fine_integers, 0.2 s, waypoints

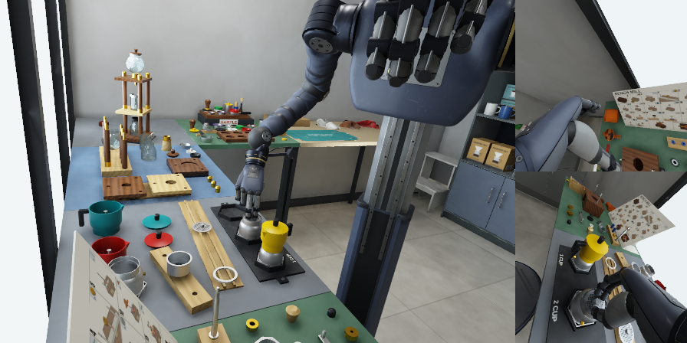R 170 -320 84, 0 0 -100, 92 38 0, 18, tips 15 30 125, 24 64 126, 6 63 125, -10 41 57, -22 42 51. L 630 39 536, 0 0 -100, -100 0 0, 96, tips 15 12 123, 21 -106 124, 4 -106 125, -13 -107 122, -28 -104 102. Base. Camera 949 86 538, -83 -43 -35, -50 86 11
17048,-31979,8370,17409,26096,-10,1817,1510,3035,12453,2437,6424,12552,647,6281,12531,-970,4107,5709,-2205,4169,5145,63015,3942,53617,22219,-22198,-16,9600,1510,1199,12309,2107,-10567,12423,401,-10621,12529,-1251,-10688,12155,-2812,-10439,10221,0,0,0

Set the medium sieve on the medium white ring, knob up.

17056,-31980,8361,17403,26093,-6,6683,1513,-256,12198,2387,8810,12554,648,8763,12534,-976,4057,6177,-2099,3969,5596,63015,3938,53619,22219,-22198,-20,9600,1510,1198,12309,2107,-10567,12423,401,-10621,12529,-1251,-10688,12155,-2812,-10439,10221,6,-4,-1
